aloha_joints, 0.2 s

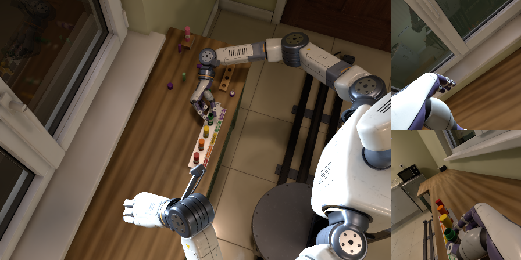R joints 58 40 -73 59 143 -76 -29, 531 -153 832, -68 58 -45, 65 76 1, 8, tips 16 30 124, 15 60 126, 7 45 63, -10 43 56, -22 42 51. L joints 96 59 -56 104 76 -100 39, 539 307 1171, 0 0 -100, -100 0 0, 96, tips 15 12 123, 21 -106 124, 4 -106 125, -13 -107 122, -28 -104 102. Torso joints 642. Base. Camera 380 467 2144, 13 -38 -92, -94 -33 1
[1.669, 1.024, -0.979, 1.813, 1.328, -1.742, 0.686, 1.00, 0.015, 0.012, 0.123, 0.021, -0.106, 0.124, 0.004, -0.106, 0.125, -0.013, -0.107, 0.122, -0.028, -0.104, 0.102, 1.008, 0.691, -1.274, 1.026, 2.498, -1.335, -0.515, 0.08, 0.016, 0.030, 0.124, 0.015, 0.060, 0.126, 0.007, 0.045, 0.063, -0.010, 0.043, 0.056, -0.022, 0.042, 0.051, 0.642, 0.000, 0.000, 0.000]

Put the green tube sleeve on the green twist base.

[1.669, 1.024, -0.979, 1.814, 1.328, -1.741, 0.686, 1.00, 0.015, 0.012, 0.123, 0.021, -0.106, 0.124, 0.004, -0.106, 0.125, -0.013, -0.107, 0.122, -0.028, -0.104, 0.102, 0.995, 0.676, -1.272, 0.998, 2.493, -1.341, -0.534, 0.00, 0.016, 0.038, 0.122, 0.017, 0.051, 0.123, 0.007, 0.045, 0.063, -0.011, 0.044, 0.055, -0.021, 0.041, 0.051, 0.642, 0.000, 0.000, 0.000]
